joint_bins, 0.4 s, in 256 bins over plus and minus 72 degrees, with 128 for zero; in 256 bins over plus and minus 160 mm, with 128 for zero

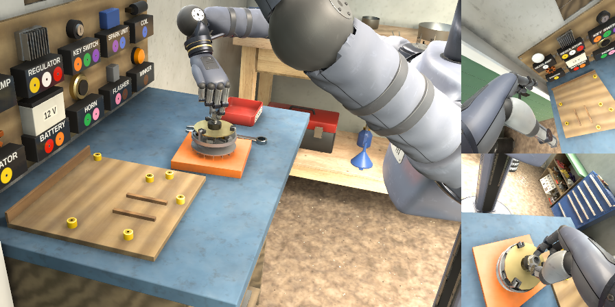R joints 96 38 -90 76 131 -95 -89, 518 -165 126, 0 0 -100, -64 77 0, 6, tips 16 33 124, 17 61 125, 7 45 62, -10 43 56, -22 42 51. L joints 125 20 -75 65 -100 104 -132, 579 119 443, 0 0 -100, -100 -9 0, 96, tips 15 12 123, 21 -106 124, 4 -106 125, -13 -107 122, -28 -104 102. Torso joints 603. Base. Camera 330 877 570, 12 -88 -46, -98 -17 6

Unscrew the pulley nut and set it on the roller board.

128 121 130 126 128 133 137 0 128 128 128 128 128 128 128 128 128 128 128 128 128 128 128 128 128 128 128 128 128 128 255 128 128 128 128 128 128 128 128 128 128 128 128 128 128 128 128 128 128 128
